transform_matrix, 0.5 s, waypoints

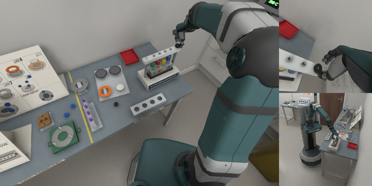R 659 126 1005, 4 -13 -99, 93 36 -1, 36, tips 12 21 124, 23 71 125, 6 71 125. Base. Camera 9 190 1462, 51 13 -85, 25 -97 0
matrix: -0.359 0.932 0.043 0.659 0.924 0.362 -0.125 0.126 -0.132 -0.006 -0.991 1.005; gripper: 0.036; thumb: 0.012 0.021 0.124; index: 0.023 0.071 0.125; middle: 0.006 0.071 0.125
base: 0.000 0.000 0.000

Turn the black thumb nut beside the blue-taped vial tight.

matrix: -0.395 0.917 0.055 0.617 0.909 0.399 -0.122 0.139 -0.134 0.002 -0.991 1.007; gripper: 0.034; thumb: 0.018 0.023 0.124; index: 0.023 0.072 0.125; middle: 0.006 0.072 0.126
base: 0.000 0.000 0.001
